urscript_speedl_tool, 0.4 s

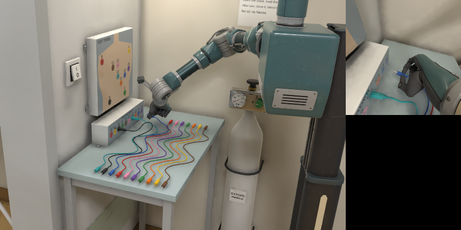R -64 628 1599, -38 91 18, 46 1 89, 0, tips 18 35 106, 20 55 108, 6 45 62, -10 43 56, -22 42 51. Base. Camera 656, 2 36 93, 100 -4 0

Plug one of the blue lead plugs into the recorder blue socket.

speedl(in_tool([0.000, 0.000, 0.004, 0.00, 0.00, 0.00]), a=5)
rq_move(254)
set_thumb([0.000, 0.000, 0.000])
set_index([0.000, 0.000, 0.000])
set_middle([0.000, 0.000, 0.000])
set_ring([0.000, 0.000, 0.000])
set_little([0.000, 0.000, 0.000])
set_base([0.000, 0.000, 0.000])
